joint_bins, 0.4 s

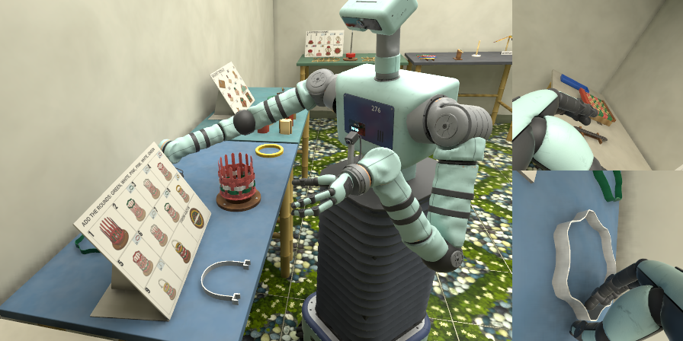R joints 56 46 -35 42 51 -48 3, 687 -484 18, 8 -46 -88, 98 18 0, 26, tips 18 24 105, 18 53 105, 3 73 105. L joints 22 18 -5 142 18 -86 130, 503 199 295, 80 -58 -15, -58 -81 -3, 81, tips 13 10 103, 18 -89 104, 3 -89 105. Torso joints 233. Base. Camera 841 657 641, -43 -78 -46, -86 50 -5

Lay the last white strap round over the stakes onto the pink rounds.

127 128 128 129 128 128 129 64 127 131 128 128 126 128 128 128 128 128 128 128 128 128 128 128 255 128 128 128 128 128 128 128 128 128 128 128 128 128
